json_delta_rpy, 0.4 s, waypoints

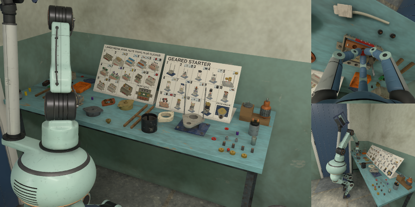R 330 314 62, 0 -1 -100, 14 99 -1, 8, tips 0 -12 146, 10 6 146, -11 6 146. Base. Camera -873 -811 783, 81 38 -44, 43 -90 1

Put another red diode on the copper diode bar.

{"arm": {"position": {"x": 0.0, "y": -0.3, "z": -4.8}, "rotation": {"roll": -8.0, "pitch": 0.2, "yaw": 0.0}, "grip": 0.00, "thumb": {"thumb_x": 0.0, "thumb_y": 5.5, "thumb_z": -2.9}, "index": {"index_x": -8.0, "index_y": -4.3, "index_z": -4.7}, "middle": {"middle_x": 8.3, "middle_y": -5.4, "middle_z": -4.8}}}
